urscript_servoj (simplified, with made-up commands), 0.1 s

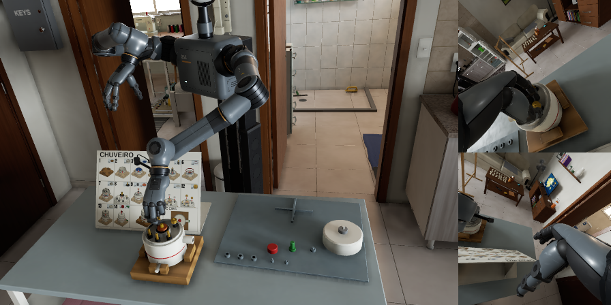R joints 93 48 -59 104 -111 94 -108, 504 24 1291, 0 0 -100, 100 0 0, 96, tips 17 -13 122, 29 106 123, 6 107 125, -18 107 121. L joints 64 65 -89 94 41 -60 100, 659 311 999, 0 -1 -100, -83 -56 1, 16, tips 17 -31 123, 25 -63 124, 6 -65 125, -13 -41 58. Torso joints 806. Camera 1138 1142 1717, -63 -61 -48, -66 74 -8
right: servoj([1.6199, 0.8334, -1.0368, 1.8077, -1.9394, 1.6390, -1.8765])
right: rq_move(0)
right: set_thumb([0.017, -0.013, 0.122])
right: set_index([0.029, 0.106, 0.123])
right: set_middle([0.006, 0.107, 0.125])
right: set_ring([-0.018, 0.107, 0.121])
left: servoj([1.1194, 1.1313, -1.5575, 1.6381, 0.7186, -1.0412, 1.7490])
left: rq_move(212)
left: set_thumb([0.017, -0.031, 0.123])
left: set_index([0.025, -0.063, 0.124])
left: set_middle([0.006, -0.065, 0.125])
left: set_ring([-0.013, -0.041, 0.058])
set_torso([0.806])

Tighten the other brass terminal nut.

right: servoj([1.6223, 0.8324, -1.0356, 1.8066, -1.9378, 1.6411, -1.8766])
left: servoj([1.1486, 1.0182, -1.5390, 1.5504, 0.8048, -1.2956, 1.9875])
left: rq_move(230)
left: set_thumb([0.017, -0.035, 0.123])
left: set_index([0.025, -0.059, 0.124])
left: set_middle([0.006, -0.059, 0.124])
left: set_ring([-0.013, -0.040, 0.067])
set_torso([0.805])
